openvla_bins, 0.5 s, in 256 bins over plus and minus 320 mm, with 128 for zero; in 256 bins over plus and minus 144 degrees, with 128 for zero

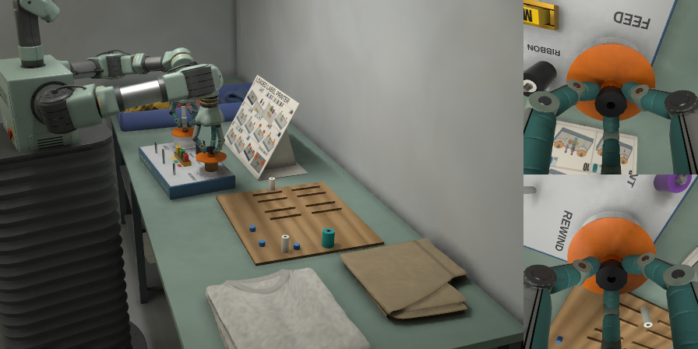R -170 -87 2050, -1 92 39, 95 -12 30, 26, tips 0 -20 146, 19 10 146, -18 11 146. L -285 -185 2280, 0 92 39, -91 -16 37, 26, tips 0 21 147, 18 -11 146, -19 -10 147. Base. Camera 866, 0 -92 -40

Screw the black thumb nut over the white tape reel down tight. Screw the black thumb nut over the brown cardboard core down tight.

128 128 128 128 177 149 19 128 130 127 126 128 127 129 127 127 128 128 128 128 177 149 20 128 127 128 127 129 128 129 129 128 128 128 128
